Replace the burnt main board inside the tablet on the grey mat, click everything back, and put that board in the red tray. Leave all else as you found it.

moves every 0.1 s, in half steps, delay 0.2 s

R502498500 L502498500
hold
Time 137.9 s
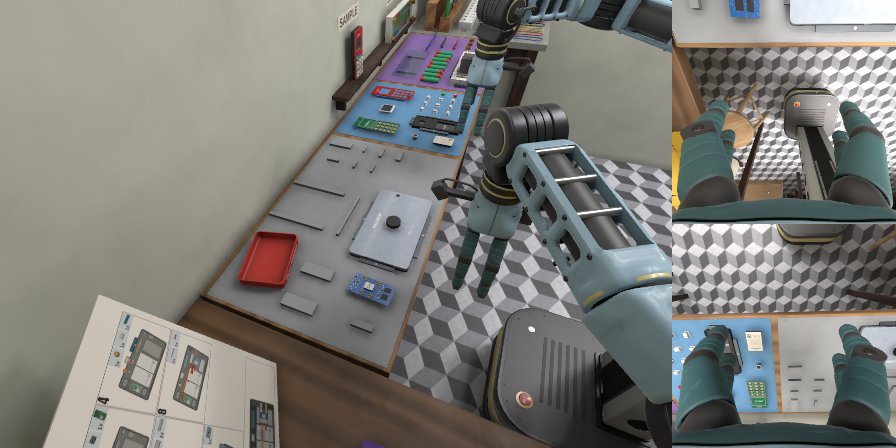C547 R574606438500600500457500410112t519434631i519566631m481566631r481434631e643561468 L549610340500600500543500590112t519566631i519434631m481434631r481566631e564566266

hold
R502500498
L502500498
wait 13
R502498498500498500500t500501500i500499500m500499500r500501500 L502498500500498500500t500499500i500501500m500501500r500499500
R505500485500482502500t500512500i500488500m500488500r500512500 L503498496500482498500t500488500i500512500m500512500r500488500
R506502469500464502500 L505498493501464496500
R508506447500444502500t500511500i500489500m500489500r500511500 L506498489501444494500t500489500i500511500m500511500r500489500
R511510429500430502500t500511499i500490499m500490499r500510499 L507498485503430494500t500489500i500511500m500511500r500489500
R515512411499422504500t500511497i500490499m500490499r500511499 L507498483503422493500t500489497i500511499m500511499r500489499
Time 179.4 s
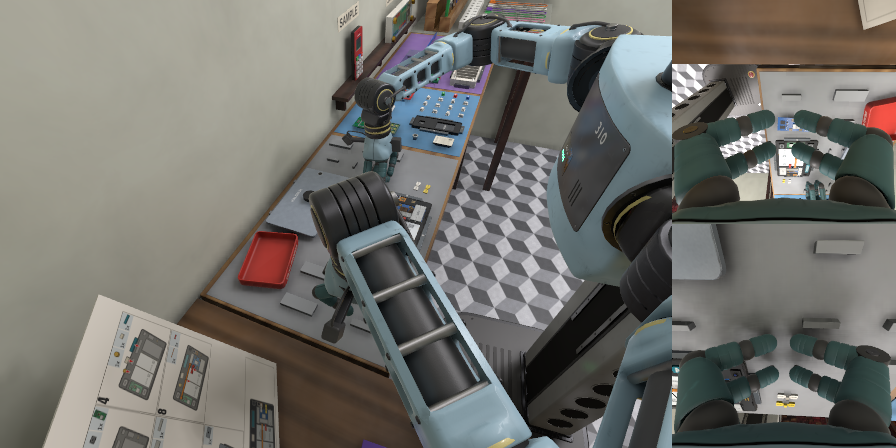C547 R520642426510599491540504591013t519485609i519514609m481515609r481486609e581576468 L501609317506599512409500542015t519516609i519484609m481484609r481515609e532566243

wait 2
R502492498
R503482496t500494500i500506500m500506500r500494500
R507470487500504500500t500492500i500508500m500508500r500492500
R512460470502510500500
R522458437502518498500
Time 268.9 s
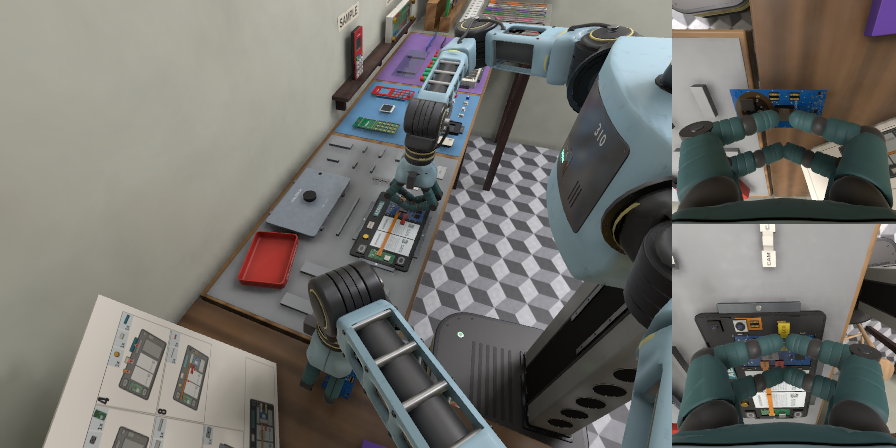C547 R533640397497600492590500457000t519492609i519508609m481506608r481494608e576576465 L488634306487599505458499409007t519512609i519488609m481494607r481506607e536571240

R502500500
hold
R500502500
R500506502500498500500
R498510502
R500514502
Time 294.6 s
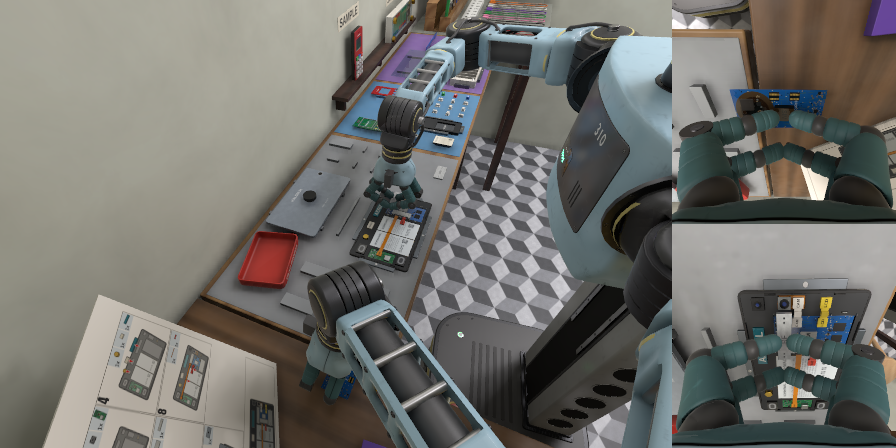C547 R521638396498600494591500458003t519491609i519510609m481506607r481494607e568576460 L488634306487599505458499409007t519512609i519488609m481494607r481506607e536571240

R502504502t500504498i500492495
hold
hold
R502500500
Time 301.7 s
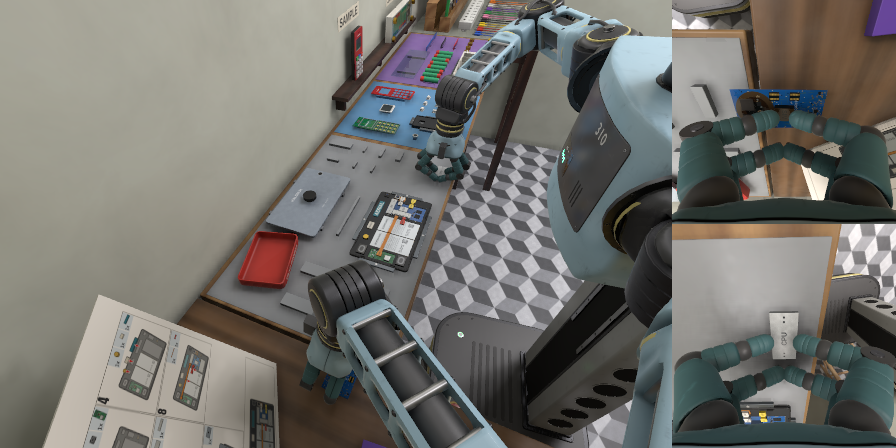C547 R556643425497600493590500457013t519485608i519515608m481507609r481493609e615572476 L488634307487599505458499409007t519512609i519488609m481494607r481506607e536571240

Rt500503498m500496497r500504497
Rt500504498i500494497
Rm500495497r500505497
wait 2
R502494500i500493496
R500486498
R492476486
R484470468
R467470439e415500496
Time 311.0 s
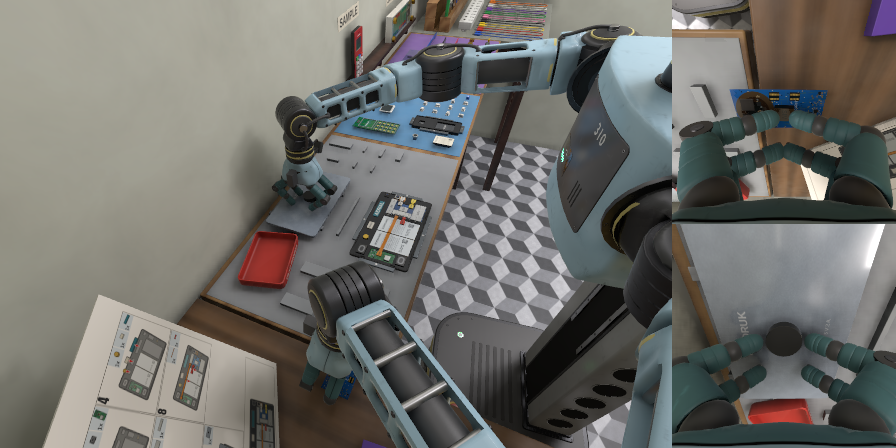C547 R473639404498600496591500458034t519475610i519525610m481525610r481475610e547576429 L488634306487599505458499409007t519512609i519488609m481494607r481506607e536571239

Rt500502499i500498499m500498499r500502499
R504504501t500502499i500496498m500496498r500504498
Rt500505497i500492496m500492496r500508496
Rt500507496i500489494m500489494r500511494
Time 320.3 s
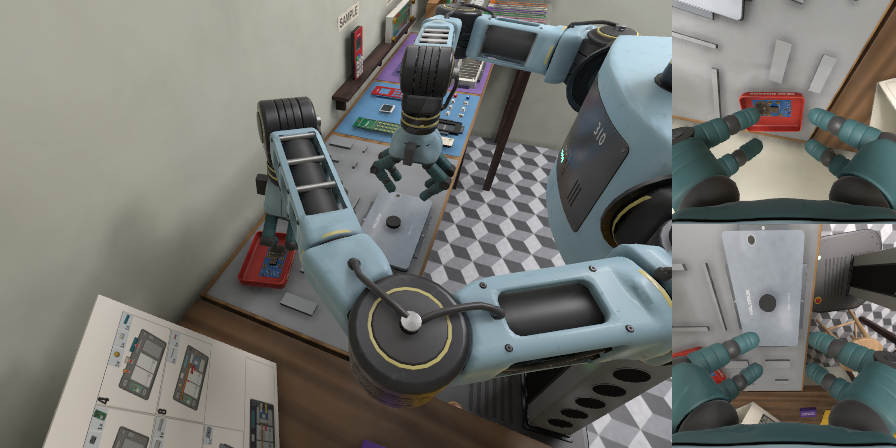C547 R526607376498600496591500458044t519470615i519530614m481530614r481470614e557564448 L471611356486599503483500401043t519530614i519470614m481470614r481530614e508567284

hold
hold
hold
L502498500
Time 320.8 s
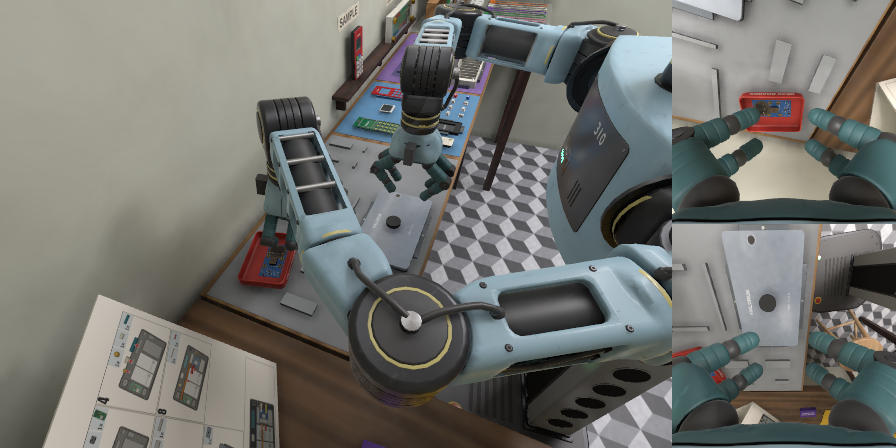C547 R526607376498600496591500458044t519470615i519530614m481530614r481470614e557564448 L471611356487599502483500401043t519530614i519470614m481470614r481530614e508567285

done
